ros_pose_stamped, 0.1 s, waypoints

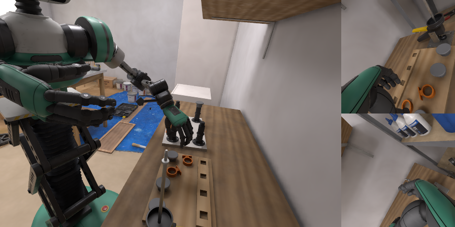R 459 -52 410, 17 99 -3, 91 -17 -39, 96, tips 15 -12 123, 21 106 124, 4 106 125, -13 107 122, -28 104 102. L 477 247 144, 14 8 -99, -97 20 -13, 56, tips 15 -11 124, 21 -82 125, 4 -82 125, -13 -83 122, -27 -85 109. Base. Camera 748 -215 503, -51 75 -42, 80 59 9
right_pose: {position: {x: 0.4588, y: -0.0518, z: 0.4099}, orientation: {x: -0.628, y: -0.344, z: -0.434, w: 0.546}}
right_gripper: {position: 0.0960}
right_thumb: {thumb_x: 0.0150, thumb_y: -0.0120, thumb_z: 0.1231}
right_index: {index_x: 0.0211, index_y: 0.1057, index_z: 0.1242}
right_middle: {middle_x: 0.0040, middle_y: 0.1063, middle_z: 0.1253}
right_ring: {ring_x: -0.0125, ring_y: 0.1067, ring_z: 0.1216}
right_little: {little_x: -0.0281, little_y: 0.1044, little_z: 0.1022}
left_pose: {position: {x: 0.4767, y: 0.2473, z: 0.1438}, orientation: {x: -0.632, y: 0.771, z: -0.016, w: 0.080}}
left_gripper: {position: 0.0561}
left_thumb: {thumb_x: 0.0148, thumb_y: -0.0110, thumb_z: 0.1244}
left_index: {index_x: 0.0211, index_y: -0.0818, index_z: 0.1250}
left_middle: {middle_x: 0.0043, middle_y: -0.0822, middle_z: 0.1249}
left_ring: {ring_x: -0.0126, ring_y: -0.0833, ring_z: 0.1220}
left_little: {little_x: -0.0275, little_y: -0.0850, little_z: 0.1090}
base: {forward: 0.0000, left: 0.0000, turn_left: 0.000}

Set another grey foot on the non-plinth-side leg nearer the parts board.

right_pose: {position: {x: 0.4587, y: -0.0523, z: 0.4100}, orientation: {x: -0.628, y: -0.346, z: -0.434, w: 0.545}}
left_pose: {position: {x: 0.4976, y: 0.1754, z: 0.1187}, orientation: {x: -0.594, y: 0.803, z: -0.007, w: 0.034}}
left_gripper: {position: 0.0560}
left_thumb: {thumb_x: 0.0149, thumb_y: -0.0108, thumb_z: 0.1240}
left_index: {index_x: 0.0211, index_y: -0.0814, index_z: 0.1250}
left_middle: {middle_x: 0.0043, middle_y: -0.0820, middle_z: 0.1248}
left_ring: {ring_x: -0.0127, ring_y: -0.0831, ring_z: 0.1220}
base: {forward: 0.0002, left: -0.0002, turn_left: -0.001}
